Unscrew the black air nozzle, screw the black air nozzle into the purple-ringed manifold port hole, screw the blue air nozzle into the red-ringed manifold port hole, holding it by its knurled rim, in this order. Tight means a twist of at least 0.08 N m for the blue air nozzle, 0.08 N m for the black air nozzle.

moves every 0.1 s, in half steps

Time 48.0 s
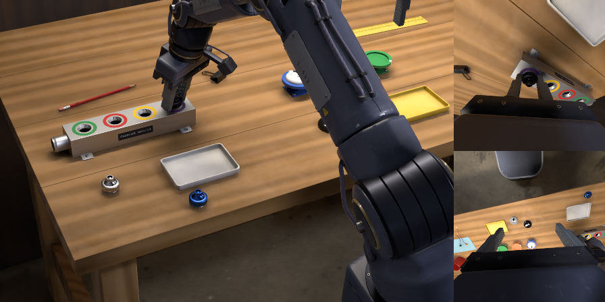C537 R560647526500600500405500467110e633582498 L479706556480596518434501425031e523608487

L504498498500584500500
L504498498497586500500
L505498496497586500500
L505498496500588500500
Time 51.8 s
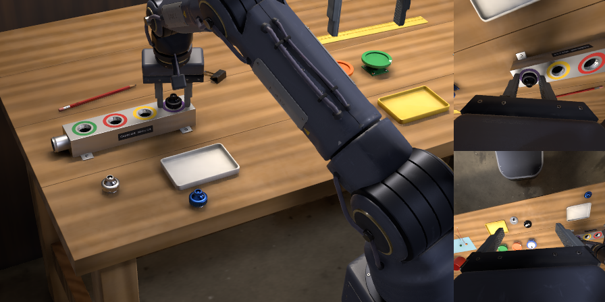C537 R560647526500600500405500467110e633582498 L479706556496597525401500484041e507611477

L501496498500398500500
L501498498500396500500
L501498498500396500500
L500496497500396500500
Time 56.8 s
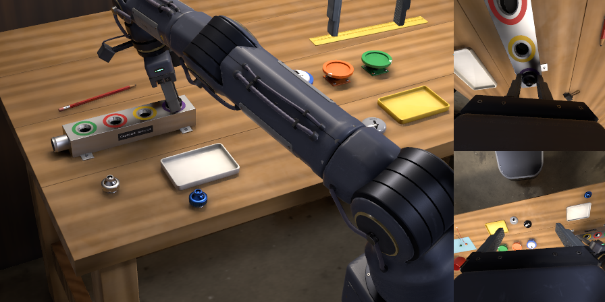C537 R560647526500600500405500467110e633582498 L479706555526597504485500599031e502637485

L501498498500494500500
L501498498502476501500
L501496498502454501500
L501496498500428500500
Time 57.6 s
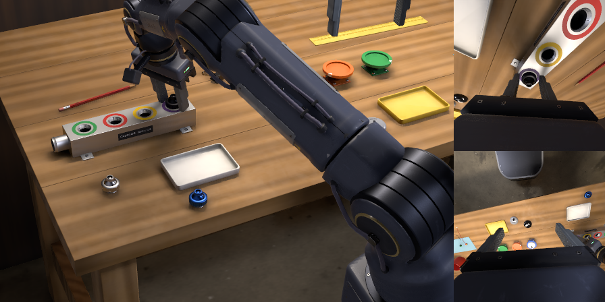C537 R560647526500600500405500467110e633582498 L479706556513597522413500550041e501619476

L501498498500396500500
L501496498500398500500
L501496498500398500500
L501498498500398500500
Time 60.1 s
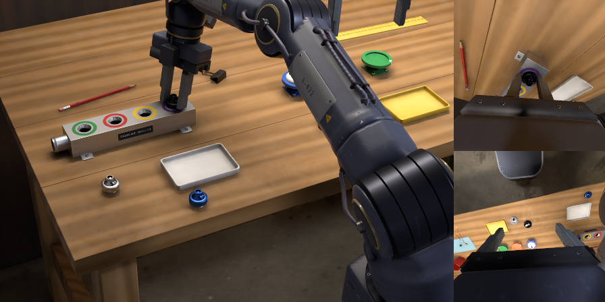C537 R560647526500600500405500467110e633582498 L479706555485597479580500440032e528632501

L501498498500560500500
L503498500500578500500
L503498500500588500492
L503498500500588500500
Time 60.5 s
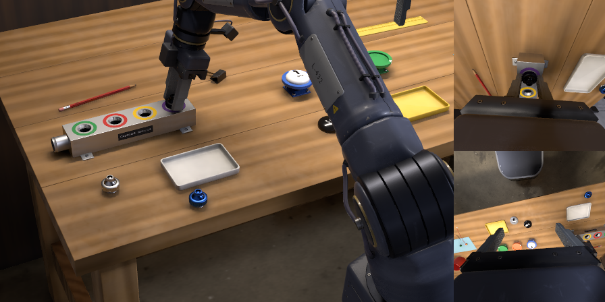C537 R560647526500600500406500467110e633582498 L478706555476597491535500406031e532620498

L503498500500588500500
L503498500500586500500
L504498498498586499500
L504498498498586499500
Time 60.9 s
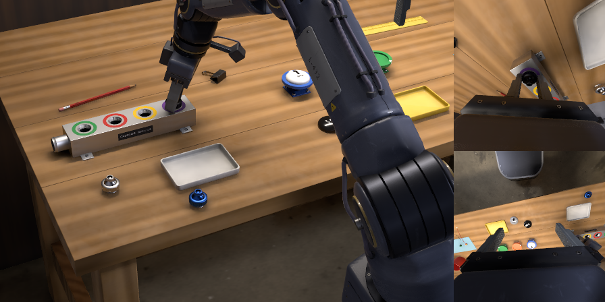C537 R560647526500600500405500467110e633582498 L478706556475597508471500404031e528611492

L504498498498588499500
L504498498498588499500
L505498496500586500500
L505498496500586500500
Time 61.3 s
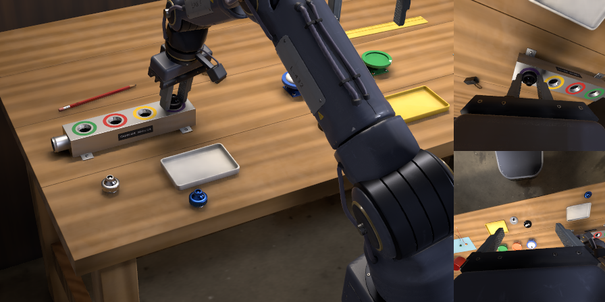C537 R560647526500600500405500467110e633582498 L479706556485596522418501442031e517608483

L505498496497588500500
L505498496497588500500
L505498496498588499500
L505498496500586500500
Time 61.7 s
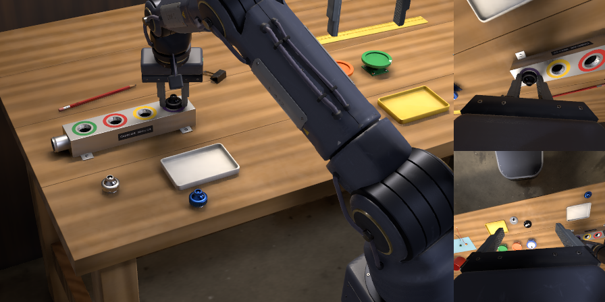C537 R560647526500600500405500467110e634582498 L479706556501597526400500504031e506612477

L504498495500588500500
L504498495499586502500
L504498495499588502500
L504498495500586500500
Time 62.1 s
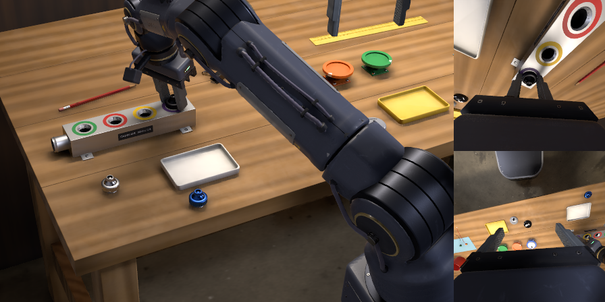C537 R560647526500600500405500467110e634582498 L479706556515597521418500558031e500622477

L502498494500588500500
L502498494500584500500
L502498494500568500500
L502498494500550500500
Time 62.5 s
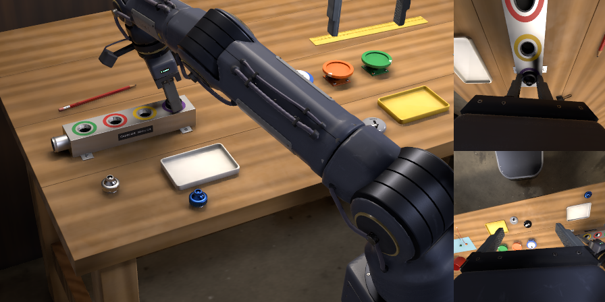C537 R560647526500600500405500467110e634582498 L480706556525596507474500597031e501634483

L501498496500526500500
hold
L501498496
hold
L502498497500500500500
hold
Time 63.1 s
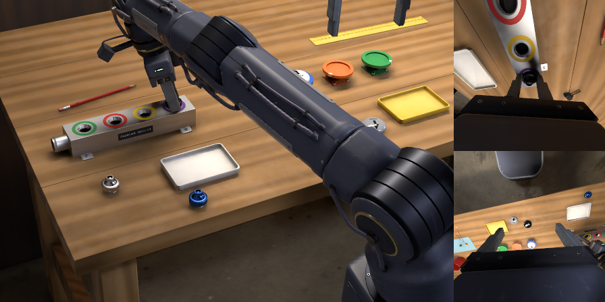C537 R560647526500600500405500467110e633582498 L480706555526596504486500599031e502637485

hold
hold
L504498498500500500500
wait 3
L502498497500500500510
L502498497500498500500
L501498496499492502500
L501498496499476502500
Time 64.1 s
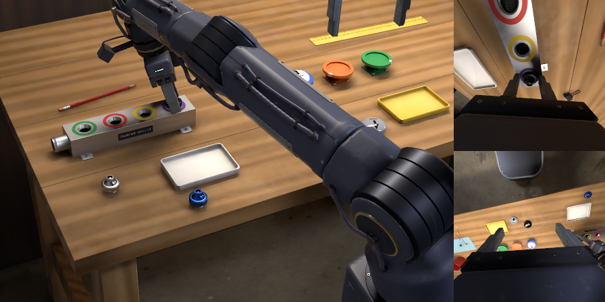C537 R560647526500600500405500467110e633582498 L479706555526596504484501599041e502637485

L501496498500456500500
L501496498502428501500
L503496500502408501500
L501496498500400500500
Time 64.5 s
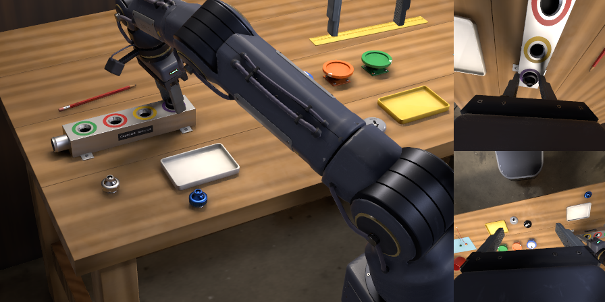C537 R560647526500600500405500467110e633582498 L479706555522597514446500584041e499625478

L502496501500400500500
L502498501500398500500
L501498498500400500500
L501496498500398500500
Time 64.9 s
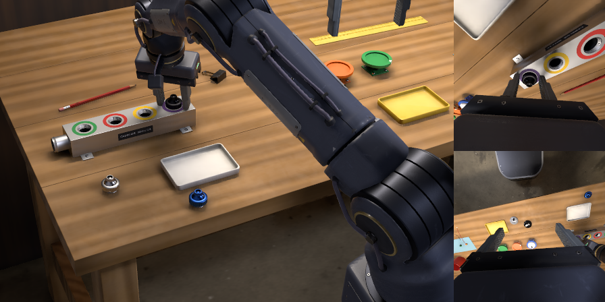C537 R560647526500600500405500467110e633582498 L479706556504597526401500515041e504614476

L501496498500400500500
L500496500500398500500
L501498498500396500500
L501498498500400500500
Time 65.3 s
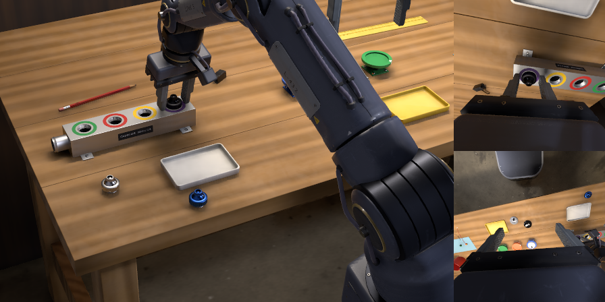C537 R560647526500600500405500467110e633582498 L479706555485597521419500442041e517608483

L501498498500400500500
L501496498500398500500
L502498497500402500500
L502498497499422502500
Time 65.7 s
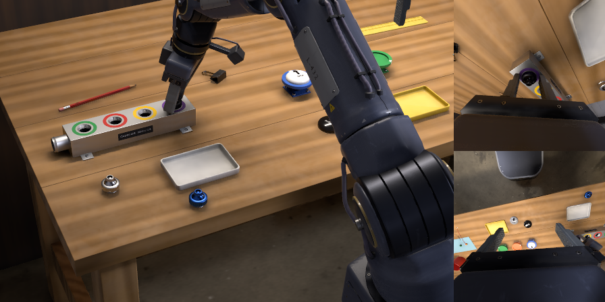C537 R560647526500600500405500467110e633582498 L479706555475597506480501402041e529612492

L501498498499442502500
L501498498500462500500
L501498498500480500500
hold
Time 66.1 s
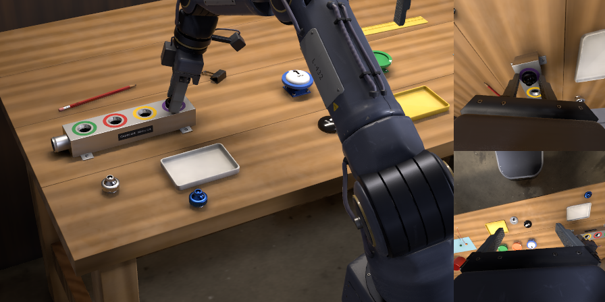C537 R560647526500600500405500467110e633582498 L479706555474597497512500401041e532616496

L501498498502498501500
hold
L502498497500500500500
L501498498500500500485
hold
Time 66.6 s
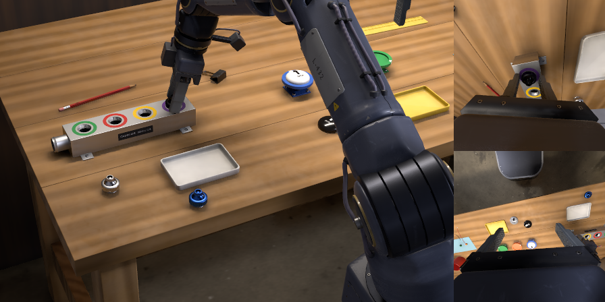C537 R560647526500600500405500467110e633582498 L478706555474597497513500401041e532616496

L503498500500504500500
L503498500500520500500
L501496498500538500500
L501498498500560500500
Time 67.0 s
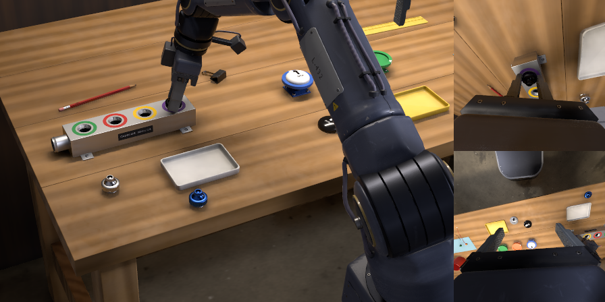C537 R560647526500600500405500467110e633582498 L478706555474597501498500400031e531614495

L501498498500578500492
L501498498500584500500
L501498498500584500500
L503498500500586500500
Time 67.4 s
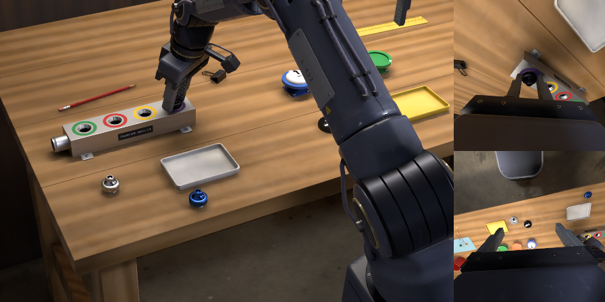C537 R560647526500600500405500467110e633582498 L479706556479597516441500419031e523608487

L503498500500588500500
L503498500500586500500
L504498498500586500500
L504498498500586500500
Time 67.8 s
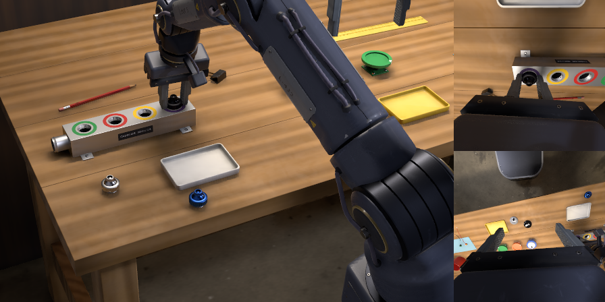C537 R560647526500600500405500467110e633582498 L479706556491597525407500464031e511609479

L504498498500584500500
L504498498500584500500
L504498498500584500500
L502498497500566500500
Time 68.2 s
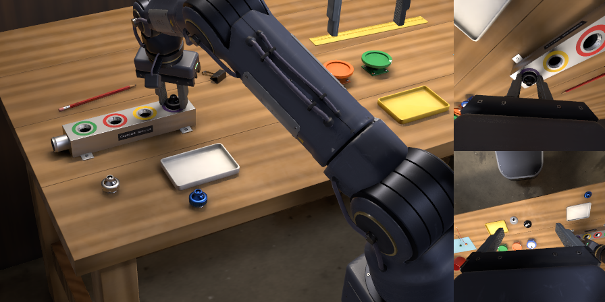C537 R560647526500600500405500467110e633582498 L479706556510597524406501535031e502617476

L502498497500548500500
L501498498500526500500
hold
hold
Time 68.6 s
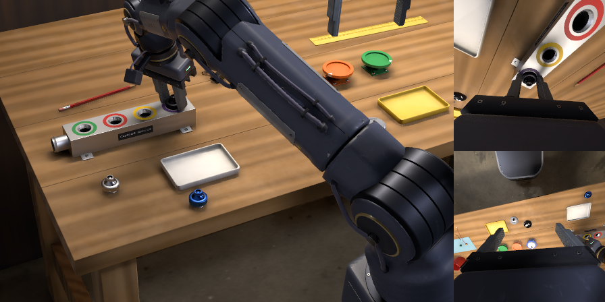C537 R560647526500600500405500467110e633582498 L479706556515596522417501556031e500621476

hold
L501498498499498502510
L501498498499494502500
L501498498500478500500
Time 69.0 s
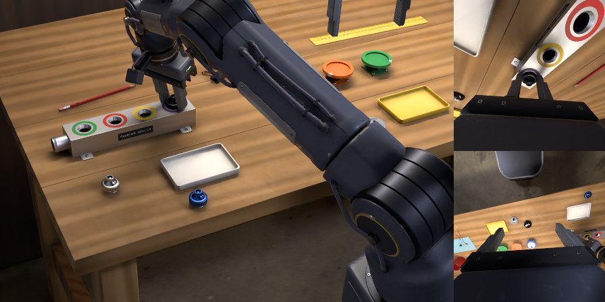C537 R560647526500600500405500467110e633582498 L479706556514597522415500552036e500620476

L501498498500456500500
L503496500502430501500
L503496500499410502500
L501496498499402502500
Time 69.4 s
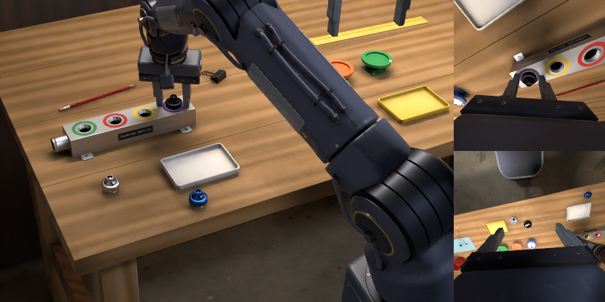C537 R560647526500600500405500467110e633582498 L479706556500597525400500498041e505613476

L501496498500400500500
L501496498500400500500
L501498498500400500500
L501498498500400500500
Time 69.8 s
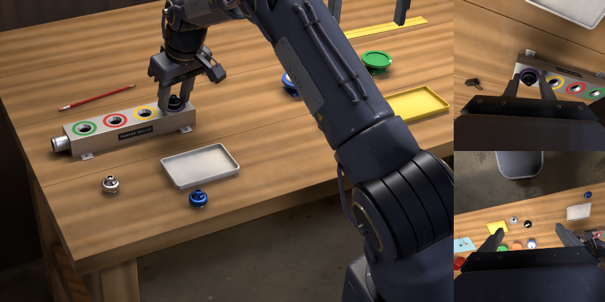C537 R560647526500600500405500467110e633582498 L478706556483597518428500430041e518608484

L501496498500398500500
L502498497499400502500
L502498497499400502500
L502498497502398501500
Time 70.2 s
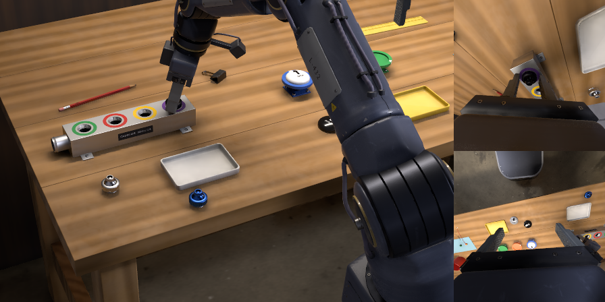C537 R560647526500600500405500467110e633582498 L478706555475597501496500400041e530613494

L502498497502404501500
L502498497500420500500
L502498497500442500500
L502498497500462500500
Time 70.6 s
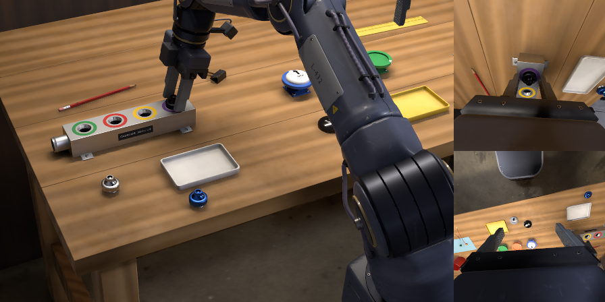C537 R560647526500600500405500467110e633582498 L479706555478597488548500413041e532622499

L501498498500480500500
L500498497500492500500
hold
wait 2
L503498500500500500485
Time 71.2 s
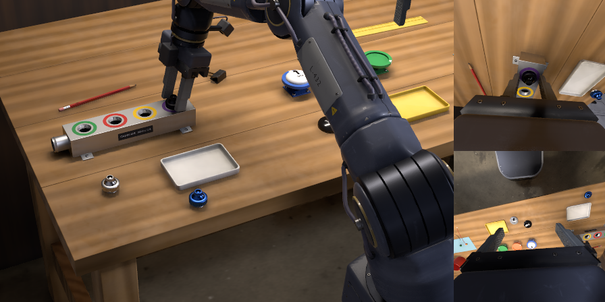C537 R560647526500600500405500467110e633582498 L479706555479597486554500416041e531624500

L501498498500504500500
L501498498500520500500
L501498498502538501500
L501498498502560501500
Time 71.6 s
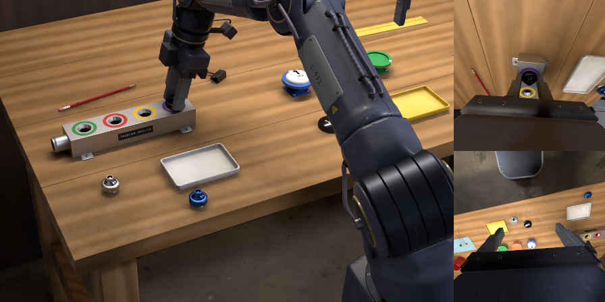C537 R560647526500600500405500467110e633582498 L478706555477597490541500409031e532622499

L503498500500576500500
L503498500500582500492
L503498500500584500500
L503498500500586500500
